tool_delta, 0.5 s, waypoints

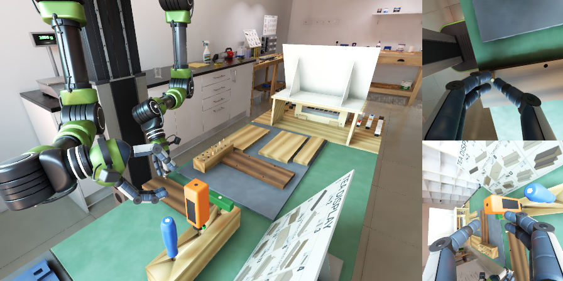R -101 287 378, 82 53 22, -39 80 -46, 41, tips 0 -30 145, 12 28 147, -12 28 147. L -184 489 682, 0 100 7, 57 6 -82, 2, tips 0 10 145, 12 -10 147, -12 -9 146. Base. Camera 534, -1 46 89, 100 1 0

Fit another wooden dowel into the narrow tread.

R500500500500500500501t500500500i500500500m500500500 L500500501500500500508t500505500i500495500m500496500 B500500500
